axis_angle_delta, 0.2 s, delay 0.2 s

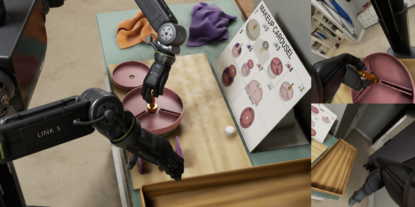R 462 -320 377, 0 0 -100, 100 0 0, 81, tips 13 -10 103, 18 89 104, 3 90 105, -11 90 102, -24 88 86. L 417 163 119, 0 1 -100, 44 90 1, 24, tips 13 -22 104, 20 -59 105, 5 -58 104, -8 -35 51, -18 -33 46. Base. Camera 516 -970 1205, -6 71 -70, 100 8 0

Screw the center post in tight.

right position: 0.1 0.1 0.0; rotation: -0.89 -0.44 -0.15 0.1
left position: 0.0 0.0 0.1; rotation: -0.01 0.00 1.00 43.7; gripper: 1.9; thumb: 0.0 -0.5 0.0; index: 0.0 0.5 0.0; middle: 0.0 -0.2 0.1; ring: 0.0 0.1 0.4; little: 0.1 0.0 0.4
base: 0.0 0.0 0.0
